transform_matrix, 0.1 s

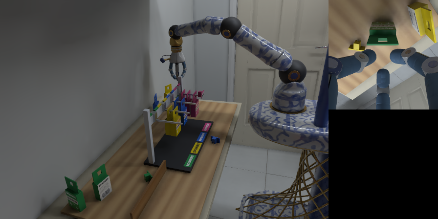R 639 -99 196, 0 0 -100, 29 -96 0, 22, tips 0 -19 147, 16 9 147, -16 9 146. Base. Camera 143 1259 673, 37 -83 -42, -93 -37 -7
matrix: 0.956 0.293 -0.003 0.639 0.293 -0.956 -0.001 -0.099 -0.003 0.000 -1.000 0.196; gripper: 0.022; thumb: 0.000 -0.019 0.147; index: 0.016 0.009 0.147; middle: -0.016 0.009 0.146
base: 0.000 0.000 0.000

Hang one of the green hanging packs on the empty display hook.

matrix: 0.956 0.292 -0.003 0.639 0.292 -0.956 -0.001 -0.098 -0.003 0.000 -1.000 0.171; index: 0.017 0.009 0.147
